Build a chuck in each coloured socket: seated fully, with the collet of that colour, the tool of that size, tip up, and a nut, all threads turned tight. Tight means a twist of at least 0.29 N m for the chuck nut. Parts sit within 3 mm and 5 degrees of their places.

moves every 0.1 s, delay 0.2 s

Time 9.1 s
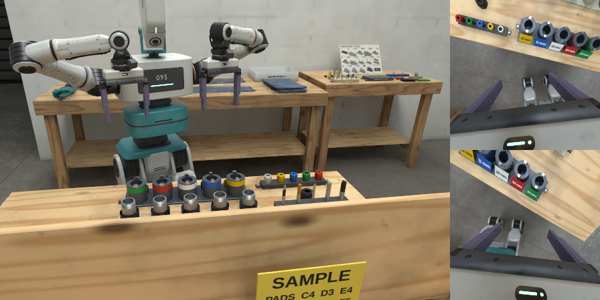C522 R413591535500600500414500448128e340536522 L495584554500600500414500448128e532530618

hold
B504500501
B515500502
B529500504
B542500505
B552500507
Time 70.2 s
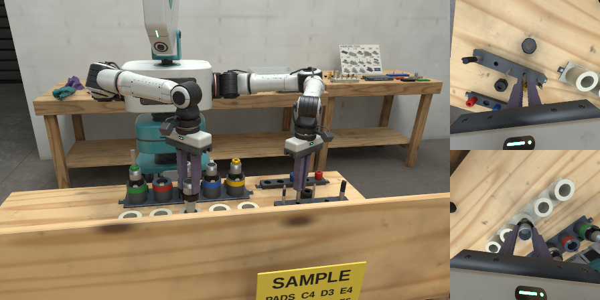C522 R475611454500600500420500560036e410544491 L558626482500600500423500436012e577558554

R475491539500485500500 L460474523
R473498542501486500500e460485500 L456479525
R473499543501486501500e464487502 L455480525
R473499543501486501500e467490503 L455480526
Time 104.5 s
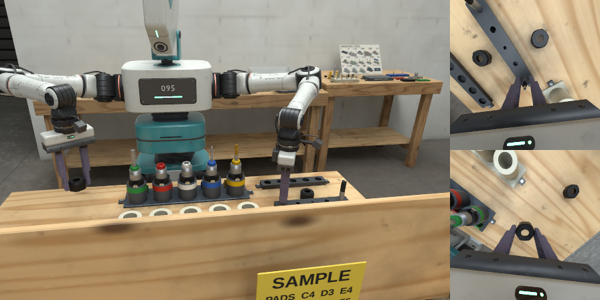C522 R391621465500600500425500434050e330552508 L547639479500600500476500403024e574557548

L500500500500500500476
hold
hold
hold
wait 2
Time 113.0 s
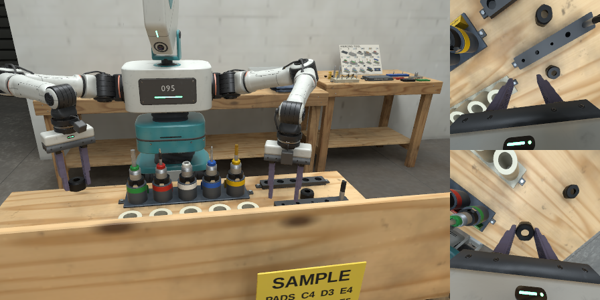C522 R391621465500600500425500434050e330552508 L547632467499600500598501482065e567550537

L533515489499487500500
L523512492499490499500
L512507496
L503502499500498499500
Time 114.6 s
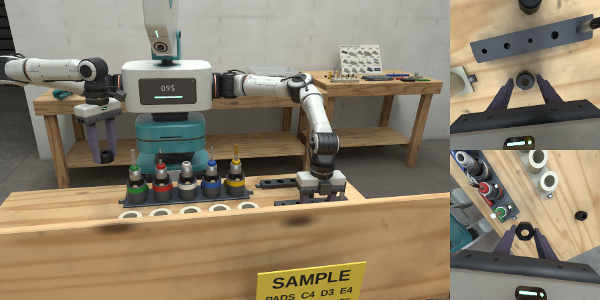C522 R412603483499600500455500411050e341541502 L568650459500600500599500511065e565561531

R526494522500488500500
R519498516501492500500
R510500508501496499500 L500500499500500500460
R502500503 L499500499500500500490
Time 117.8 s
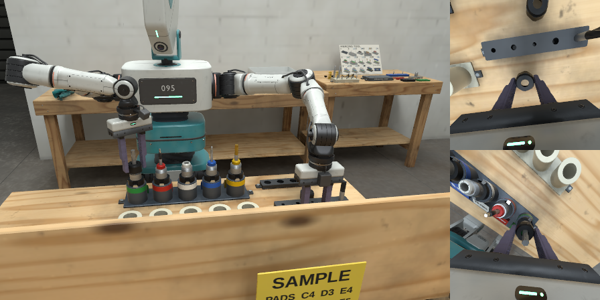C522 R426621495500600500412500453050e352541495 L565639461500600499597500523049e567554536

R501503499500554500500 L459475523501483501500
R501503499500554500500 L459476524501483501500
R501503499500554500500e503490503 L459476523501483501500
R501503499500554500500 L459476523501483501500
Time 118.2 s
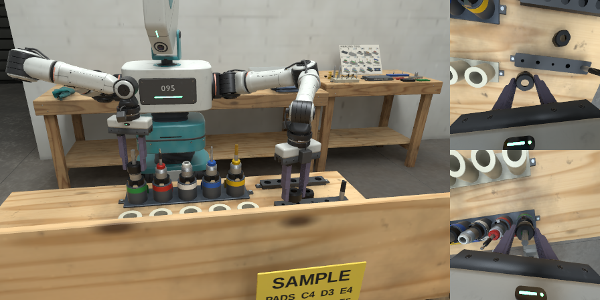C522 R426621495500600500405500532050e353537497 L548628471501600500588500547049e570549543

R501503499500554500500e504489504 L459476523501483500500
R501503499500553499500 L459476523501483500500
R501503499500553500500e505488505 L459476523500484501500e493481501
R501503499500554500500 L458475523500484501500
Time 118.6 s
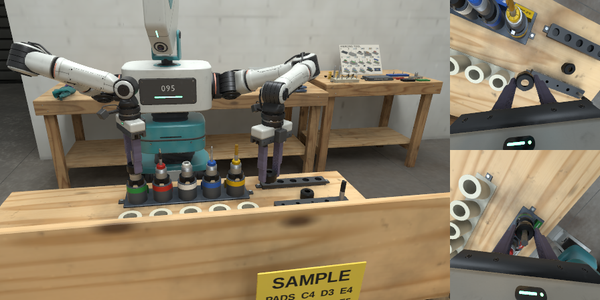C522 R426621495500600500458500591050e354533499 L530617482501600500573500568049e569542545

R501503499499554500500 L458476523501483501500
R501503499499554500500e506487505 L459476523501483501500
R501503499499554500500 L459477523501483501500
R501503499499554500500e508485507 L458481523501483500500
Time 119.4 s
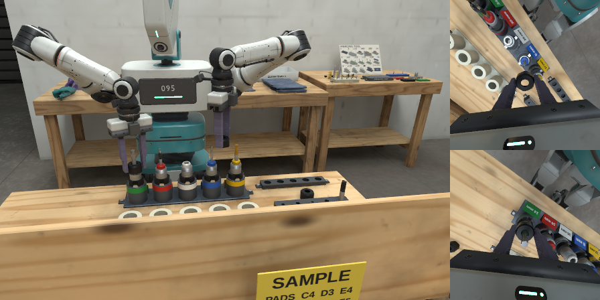C522 R426621495500600500593500538050e360521505 L494599502501600500531500595049e556524542

R501503499500553500500e507492504
R501503499500554500500e503498501
R501503499500554500500e503497501
R501503500500554500500 L500499499
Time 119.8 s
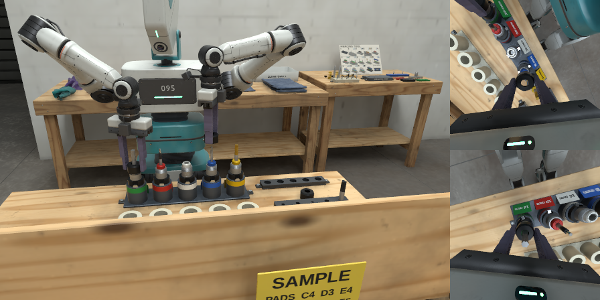C522 R426621495500600500591500459050e362517507 L489599505500600500524500597049e554522541

R501503499500550500500
R501503499500532500500
hold
hold
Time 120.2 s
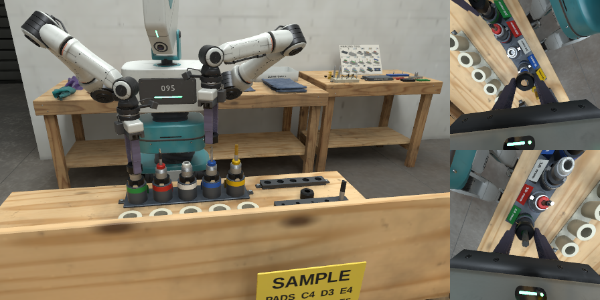C522 R426621495500600500540500408050e365513510 L489599505500600500524500597049e554522541

hold
R501502499500500500510 L500507499
R501501499 L499514498
R501500499 L499519498
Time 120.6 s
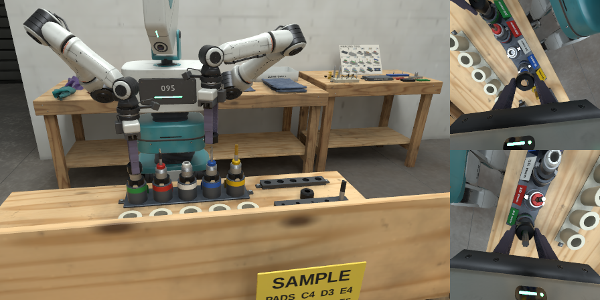C522 R426621495500600500536500407050e365513510 L489599505500600500524500597049e554523541

L500523499e499504494
L500530500e499506492
L500534500e499508490
L500529500
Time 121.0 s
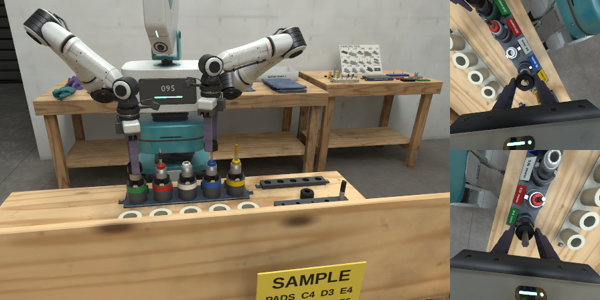C522 R426621494500600500536500407060e365513510 L489609505500600500524500597049e554525537

L500521500
L500513500
L500508500
L500504500
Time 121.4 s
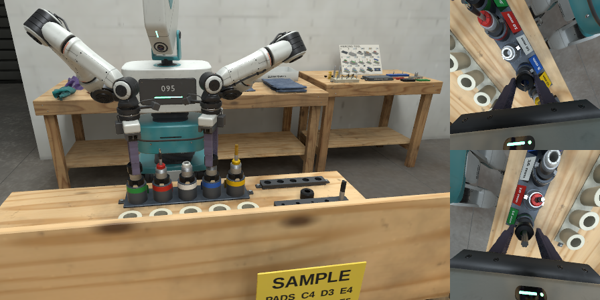C522 R426621494500600500536500407060e365513510 L489621505500600501524499597049e553528534

L499503500500500500500
hold
hold
R500500500500478500500 L499503500500522500500
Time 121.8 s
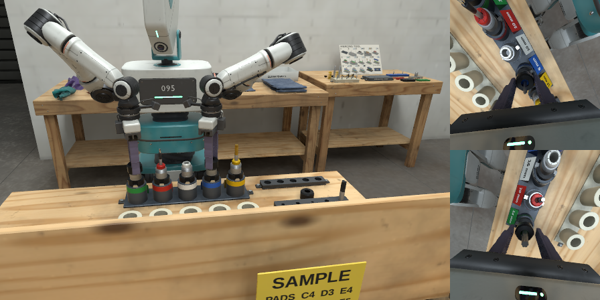C522 R426621495500600500536500407060e365513510 L489621505500600500524500597049e553528534

R500500500500455500500 L499503500500544500500
R499501500500447500500 L499503500500552500500
R499501500500446500500 L499503500500552500500e505511496
R500500500500446500500 L499503500500552500500
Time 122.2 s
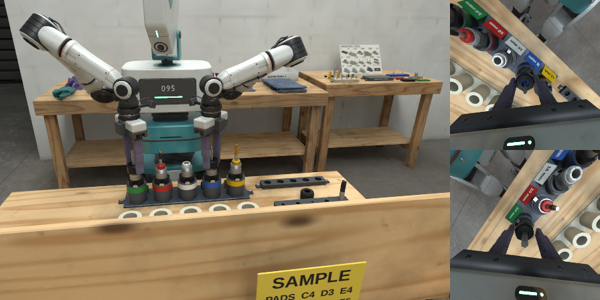C522 R426621495500600500579500438060e361518506 L489621505500600500569500572049e555532532

R500500500500447500500 L500503500500553500500
R500500500500447500500e493513493 L500503500501553500500e504510497
R500500500500446500500 L500503500501552500500
R501500500500446500500 L500503500500552500500
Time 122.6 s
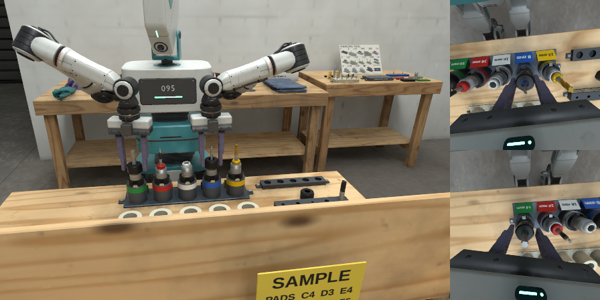C522 R426621495500600500599500516060e357525502 L489621505500600500600500501049e557536531

R500500499500446500500e495513494 L500503500500553500500e503510497
R500500499500446500500 L500503500500553500500
R500501500500447500500 L500503500500552500500
R500501500500447500500e497511495 L500503500500552500500e502508498
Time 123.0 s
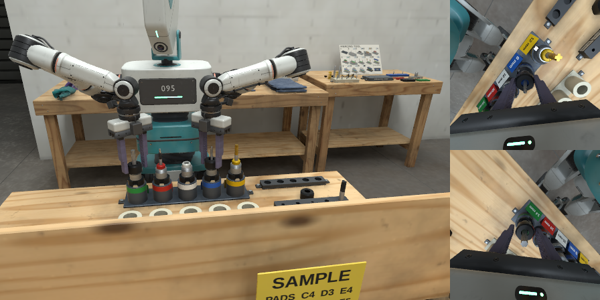C522 R426621495500600500555500583060e355531500 L489621505500600499571500430049e558540530

R500500500500446500500 L501503500500553500500
R500500499500446500500 L501503500500553500500
R500500499500447501500e498510496 L501503500500552500500e501508497
R500500500500447501500 L501503500500552500500
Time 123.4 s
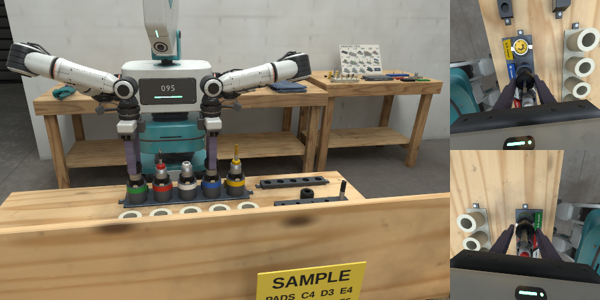C522 R426621495500600500477500597060e353537497 L488621505500600500500500400049e559544529

R500500500500446500500e499507498 L501503499500553500500
R500501500500446500500 L501503499500553499500
R501500500500446500500 L501503499500552500500e500506498
R500501500500446501500 L501503499500552500500
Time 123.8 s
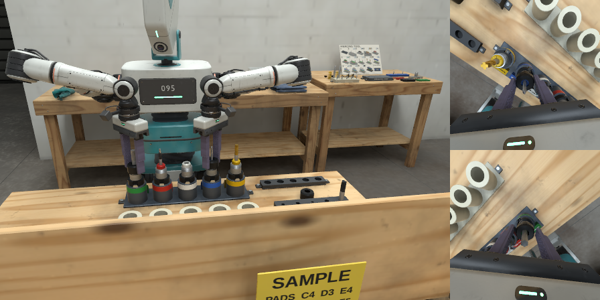C522 R426621495500600499413501549060e352540496 L489621505500600500429500430049e560547529

R500500499500447501500 L500503499500552500500
R500500499500447500500e499508498 L500503499500552500500
R500500499500446500500 L500503499500553500500
R500500500500446500500 L500503499500553500500e500506498
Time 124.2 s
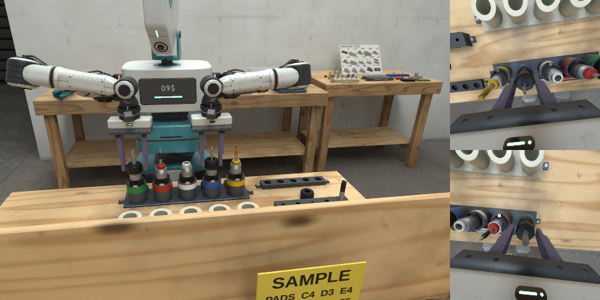C522 R426621495500600500402500480060e352544495 L489621505500600500400500491049e560549528

R500501500500446501500 L500503499500552500500
R500501499500446501500e501507497 L500503499500552500500
R500500499500450500500 L500503499500549500500
R500500500500469500500 L499503499500531500500
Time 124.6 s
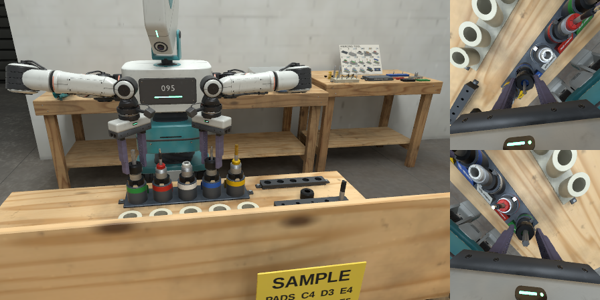C522 R426621495500600500458500409060e351548493 L489622505500600500430500572049e560553527

L499503499500511500500
hold
hold
R500500499500500500460 L499502499500501500510
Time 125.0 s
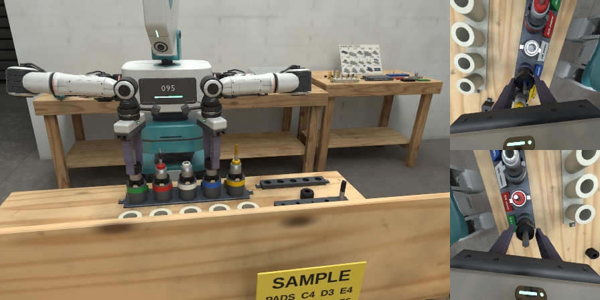C522 R426621495500600500484500401060e351550493 L489622505500600500452500588049e560554527

R500500499500500500460 L499501499
R500500500500500500460
hold
R500500500500500500460 L500500500
R500500500500504500490 L501499500500496500500
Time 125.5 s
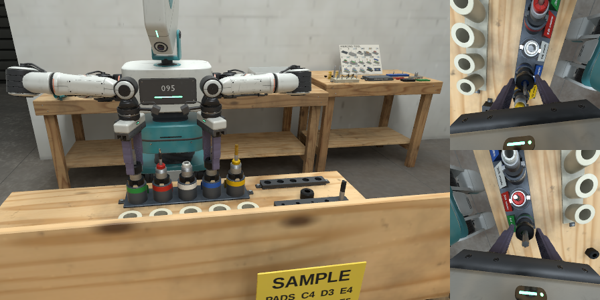C522 R426621495500600500484500401049e351550493 L489622505500600500453500588059e560554527

R500500500500523500490e500494502 L500499500500477500500e501493502
R500500500500543500490 L500500500500457500500
R500500500500552500500 L500500500500448500500
R500500500500554500500e500491503 L500500500500446500500e500493502
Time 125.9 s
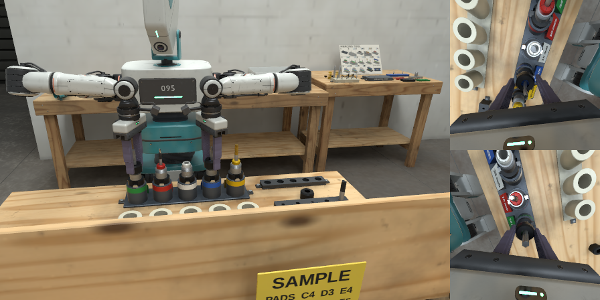C522 R426621495500600500461500408050e351548494 L489622505500600500433500574059e560552527

R500500500500554500500 L500500500500446500500
R500500500500554500500 L500500500500446500500
R500500500500554500500e501491503 L500500500500446500500e500493501
R501500500500554500500 L500500501500447500500
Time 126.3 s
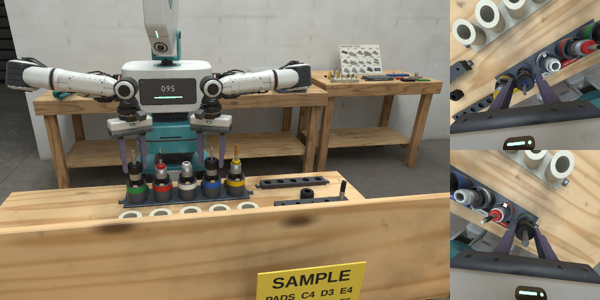C522 R426622495500600500406500466050e352545494 L489622505500600500400500501059e560550528

R501500500500554499500 L500500501500447500500
R501500500500553499500e501490504 L501501500500446500500e499492503
R501500500500553500500 L500500499500446500500
R501500500499554500500 L500500500500446500500
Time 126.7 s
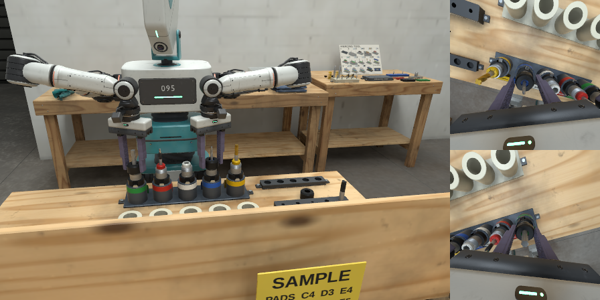C522 R426622495500600500411500546050e352540496 L489622505500600500431500428059e559546529

R501500500499554500500e502489504 L500500500500446500500e499491503
R501500500500554499500 L500500500500446500500
R501500500499554499500e503488505 L500500500500446500500
R501500499499554500500 L501500500499447500500
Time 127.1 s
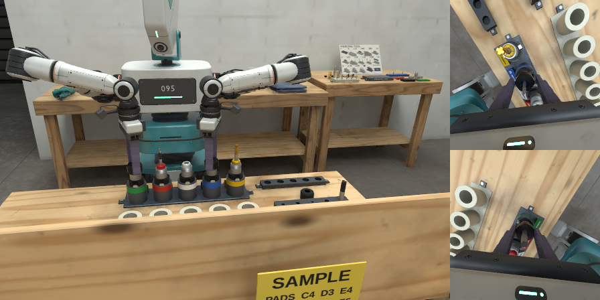C522 R426622495500600500473499596050e353536497 L489622505500600500506500400059e558543529

R501500499499554500500 L501500500499447500500
R501500499499554500500e505487506 L500500500500446500500e497490503
R501500499499554500500 L500500499500446500500
R501500499499554500500 L500500500500446500500
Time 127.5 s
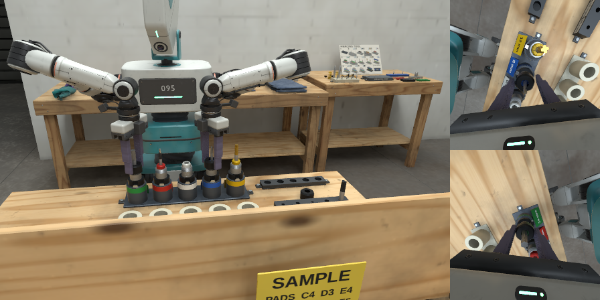C522 R426622495500600501552500585050e355531500 L489622505500600500577500436059e558539531

R501500499499554500500e507485506 L500500500500446500500e496489503
R501500499499553500500 L500500500500447500500
R501500499500553500500e509484508 L500500500500447500500
R501500499500554500500 L501500500500446500500
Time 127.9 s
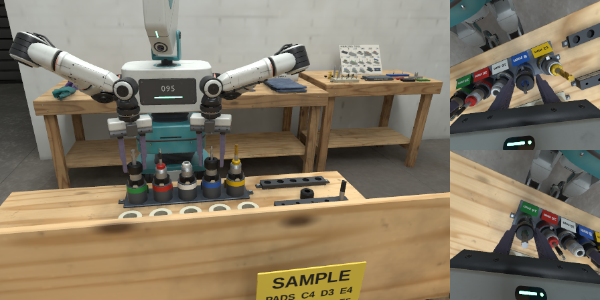C522 R426622495500600500598500520050e357525502 L489622505500600500599500514059e556535532

R500500499499554500500 L500500500500446500500e494487504
R500500499500554500500 L500500500500446500500
R500500499500554500500 L500500499500446500500
R500500499500550501500 L500500500500450500500
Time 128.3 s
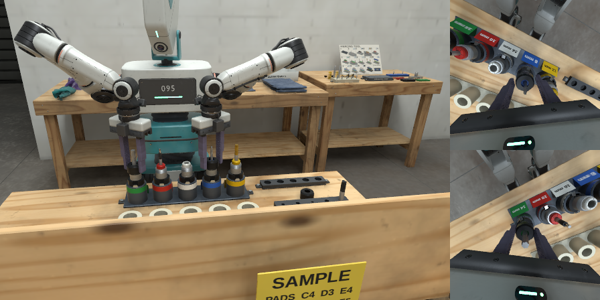C522 R426622495500600500581500442050e361518506 L489622505500600500557500582059e554530533

R500500499500531501500 L500500500500470500500
R500500499500511500500 L500500500500490500500
hold
hold
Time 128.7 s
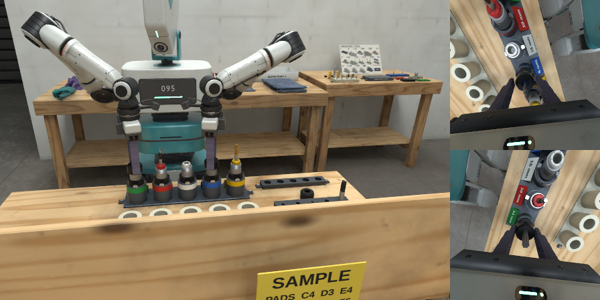C522 R426622495500600500535500406050e364514509 L489622505500600500503500600059e552527534

R500500499500499500510 L500500500500500500460
L500500500500500500460
L500500499500500500460
hold
L500501500500500500490
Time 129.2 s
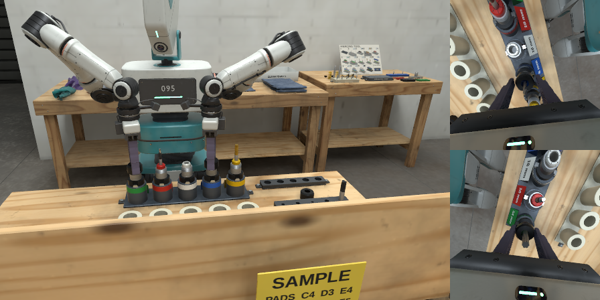C522 R426622495500600500535500406050e364514509 L489622505500600500502500600051e552527534

L500501500500500500490
L500501500500500500490
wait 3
R500500500500497501500 L500501499500504500500
R500500500500477501500 L500501500500523500500e501503498
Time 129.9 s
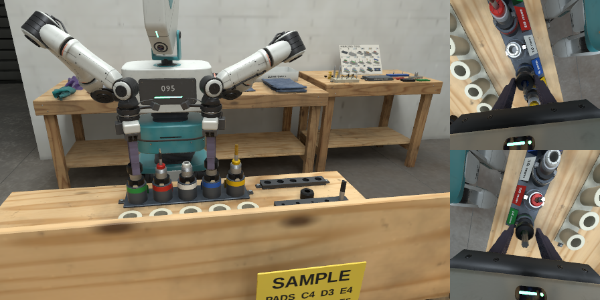C522 R426622495500600500535500407060e364514509 L489622505500600500502500600049e552527534

R500500500500457500500 L500501500500543500500
R499501500500448500500e489514491 L500501500500552500500
R500500500500446500500 L500501500500554500500
R501500500500446500500 L500501500500555500500
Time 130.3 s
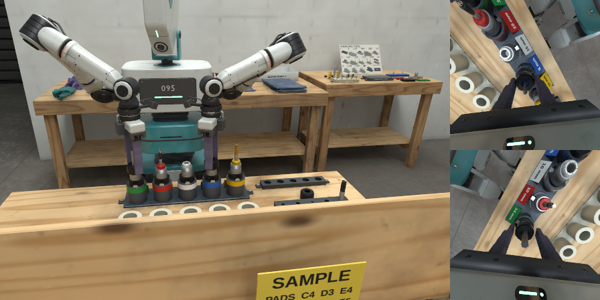C522 R426622495500600500572500431060e361519506 L489622505500600500545500589049e554530533

R500500500500447500500 L500501500500554500500e504510497
R499500500500447500500 L500501500500554500500
R500500500500446500500e494513494 L500501500500554500500
R500501500500446500500 L500501500500554500500
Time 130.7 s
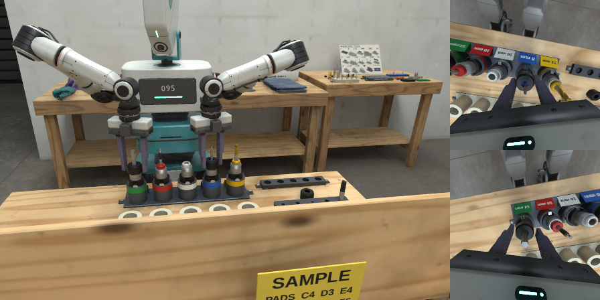C522 R426622495500600500600500495060e358524503 L489622505500600500593500538049e556534532

R500500500500447500500 L500501500500554500500e503509497
R500500500500447500500 L500501500500554500500
R500500500500446500500e497511495 L500501500500554500500
R500501500500446500500 L500501500500554500500
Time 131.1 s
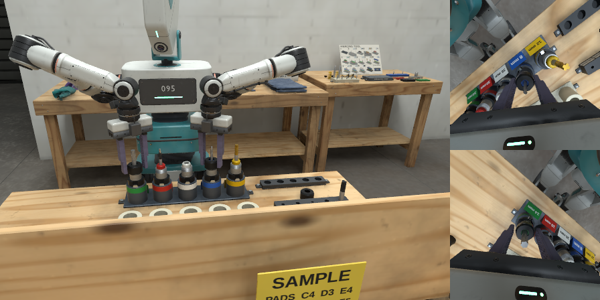C522 R426622495500600500564500577060e354532499 L489622505500600500586500448049e558540530

R500500500500446501500 L500501500500554500500e502508498
R500500500500446500500 L500501500500554500500
R500500500500447500500e497509497 L500501500500554500500
R500500500500447500500 L500501499500554500500
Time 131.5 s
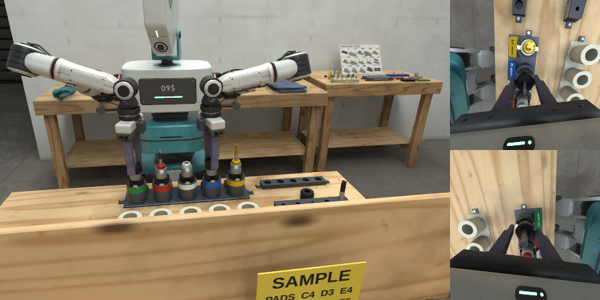C522 R426622495500600500486500599060e353537497 L489622505500600500520500402049e559543529

R501500500500446500500 L500501500500554500500e501506498
R500501500500446501500 L500501500500554500500
R499500500500446501500e500508497 L500501500500554500500
R500500499500447500500 L500501500500554500500
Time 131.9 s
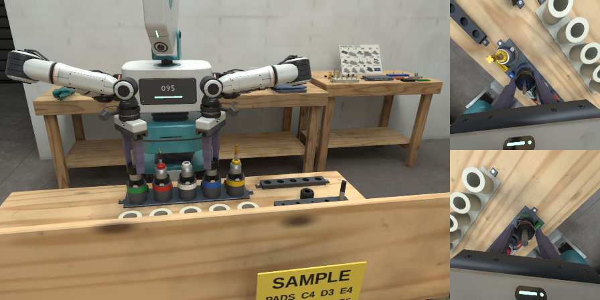C522 R426622495500600500418500558060e352541495 L489622505500600500442500419049e560547529

R500500500500447500500 L500501499500554500500e501505499
R500500500500446500500 L500501499500553500500
R500500500500446501500e500507497 L500501500500553500500
R500500499500446501500 L500501500500554500500
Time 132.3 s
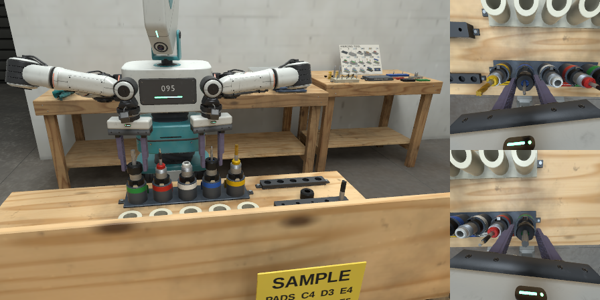C522 R426622495500600500400500490060e351544495 L489622505500600500403500477049e560549528

R500500500500446500500e500504499 L500501500500554500500
R500501500500447500500 L500501500500554500500
R500500500500450500500 L500501500500550500500e500504499
R500500500500469500500 L500501500500531500500
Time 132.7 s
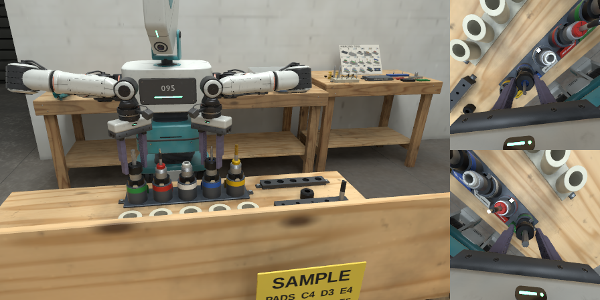C522 R426622495500600500448500414060e351548494 L489622505500600500423500564049e560553527

R500500500500490500500 L500501500500511500500
hold
R500500500500500500500
hold
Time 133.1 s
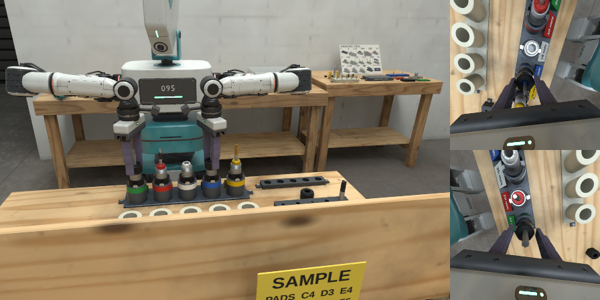C522 R426622495500600500484500401060e351549493 L489622505500600500453500588049e560553527

R500500500500500500460 L500501500500500500510
R501500500500500500460
R501500500500500500460
L500500500
R500500500500500500460
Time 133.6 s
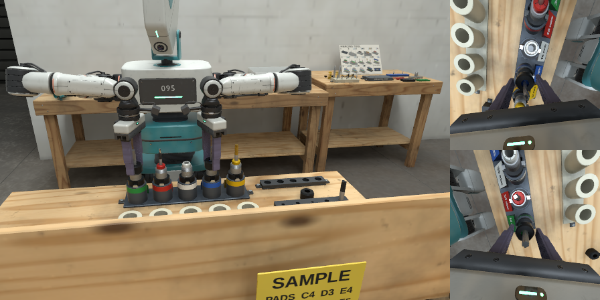C522 R426622495500600500484500401049e351549493 L489622505500600500453500588059e560554527

R500500500500500500490
R500500500500500500490
R500500500500500500490
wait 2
R500500500500504500500 L500500500500496500500
R500500500500523500500 L500500500500477500500
R500500500500543500500 L500500500500457500500
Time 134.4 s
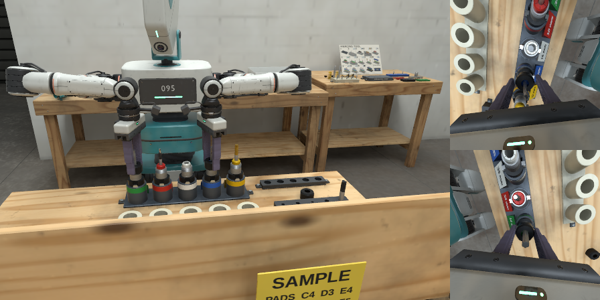C522 R426622495500600500483500401050e351549493 L489622505500600500452500588059e560553527

R500500500500552500500e501491502 L500500500500448500500e499493502
R500500500500554500500 L500500500500446500500
R500500500500554500500 L500500500500446500500
R500500500500554500500e501491503 L500500500500447500500e499492501
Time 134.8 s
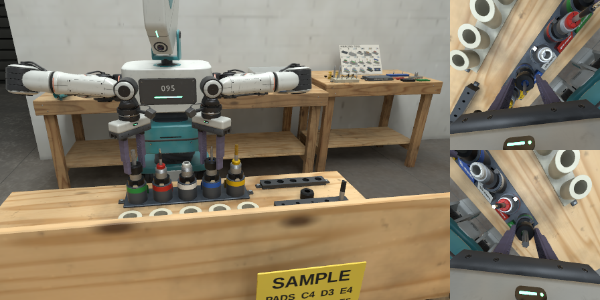C522 R426622495500600500428500431050e351547494 L489622505500600500409500541059e560551528

R500500500500554500500 L500500500500447500500
R500500501500554500500 L500500500500446500500
R501500501500554500500e502490503 L500500499500446500500e499493502
R501500501500553500500 L500500500500446500500
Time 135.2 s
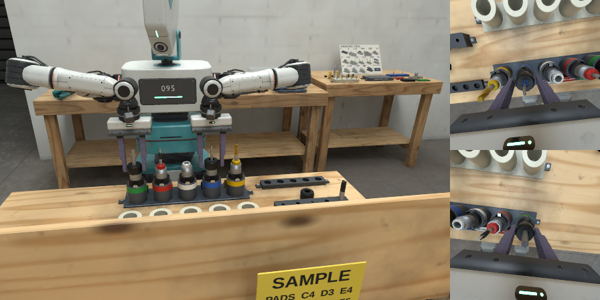C522 R426622494500600500400500507050e352543495 L489622505500600500408500462059e560548528

R501500500500553500500 L500499501500446501500
R501500500500554500500e502489503 L500500500500446501500e500492503
R501500500500554500500 L501500500500446500500
R501500500500554500500 L500500500500447500500
